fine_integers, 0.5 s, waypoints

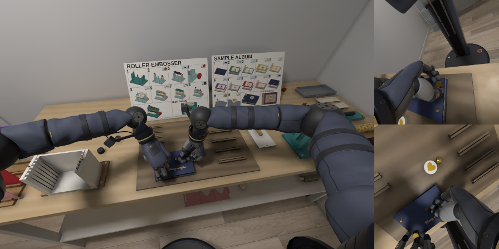R 446 -49 47, -22 68 -70, 21 -66 -72, 0, tips 16 41 124, 24 50 125, 5 46 122, -9 41 61, -21 40 55. L 411 50 48, 1 1 -100, 86 51 1, 23, tips 15 -28 125, 24 -66 125, 7 -66 126, -10 -41 65, -21 -38 59. Base. Head -10 46. Camera 129 -14 574, 69 -12 -72, -17 -98 0
44637,-4886,4732,-23182,-3600,1534,0,1602,4074,12379,2380,5014,12503,512,4586,12229,-944,4083,6054,-2110,4017,5461,41105,5043,4834,15540,27239,193,2344,1534,-2753,12463,2429,-6566,12499,656,-6628,12558,-1000,-4065,6511,-2115,-3836,5853,0,0,0,-1754,7988

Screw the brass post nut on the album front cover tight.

44563,-4949,4565,-23171,-3592,1563,0,1590,4409,12335,2305,4713,12400,569,5021,12469,-955,4108,6055,-2077,4016,5446,41009,5051,4820,1274,31385,57,2367,1520,-2766,12462,2428,-6572,12498,655,-6654,12572,-1005,-4078,6608,-2115,-3936,5953,-1,-1,0,-1757,7987
